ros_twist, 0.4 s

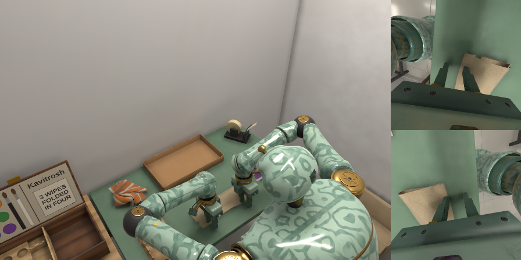R 402 -100 18, -17 1 -99, -99 0 17, 34. L 407 73 18, -17 -1 -98, 98 0 -17, 34. Base. Camera -163 510 1087, 64 -43 -64, -58 -81 -4

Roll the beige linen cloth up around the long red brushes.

right_twist: {linear: {x: -0.027, y: 0.000, z: 0.002}, angular: {x: 0.00, y: 0.00, z: 0.00}}
right_gripper: {position: 0.034}
left_twist: {linear: {x: -0.027, y: 0.000, z: 0.000}, angular: {x: 0.00, y: 0.00, z: 0.00}}
left_gripper: {position: 0.034}
cmd_vel: {linear: {x: 0.000, y: 0.000}, angular: {z: 0.000}}
